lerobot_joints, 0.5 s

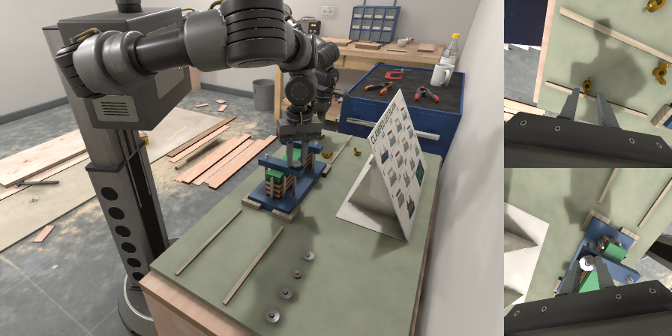R joints 105 17 -113 100 -69 11 67, 519 -131 170, 0 0 -100, -96 -27 0, 27. L joints 96 25 -126 70 -60 15 -59, 621 305 79, 0 0 -100, -30 -96 0, 32. Torso joints 780. Base. Camera 498 -843 600, -12 83 -54, 99 13 -2
{"right_j1.pos": 104.8, "right_j2.pos": 16.6, "right_j3.pos": -112.6, "right_j4.pos": 100.3, "right_j5.pos": -69.4, "right_j6.pos": 10.7, "right_j7.pos": 67.2, "right_grip.pos": 24, "left_j1.pos": 96.1, "left_j2.pos": 25.1, "left_j3.pos": -125.5, "left_j4.pos": 70.4, "left_j5.pos": -60.2, "left_j6.pos": 15.4, "left_j7.pos": -59.4, "left_grip.pos": 29, "t1.pos": 779.6, "forward.pos": 0.0, "left.pos": 0.0, "turn_left.pos": 0.0}

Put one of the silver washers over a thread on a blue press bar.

{"right_j1.pos": 103.8, "right_j2.pos": 16.5, "right_j3.pos": -112.9, "right_j4.pos": 99.9, "right_j5.pos": -68.9, "right_j6.pos": 9.8, "right_j7.pos": 67.0, "right_grip.pos": 0, "left_j1.pos": 96.0, "left_j2.pos": 25.1, "left_j3.pos": -125.5, "left_j4.pos": 70.4, "left_j5.pos": -60.2, "left_j6.pos": 15.4, "left_j7.pos": -59.4, "left_grip.pos": 29, "t1.pos": 779.6, "forward.pos": 0.0, "left.pos": 0.0, "turn_left.pos": 0.0}
